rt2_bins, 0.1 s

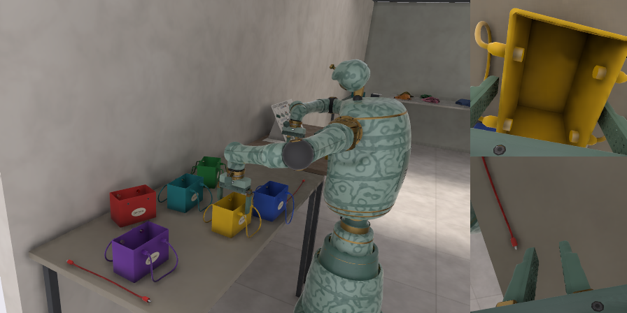R 396 -171 162, 0 17 -99, 100 0 1, 26. L 392 444 88, 0 0 -100, 100 -4 0, 110. Base. Camera -164 1529 688, 44 -84 -31, -88 -48 6

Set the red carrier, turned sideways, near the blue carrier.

0 128 128 128 128 128 128 196 128 128 132 128 128 128 0 128 128 128
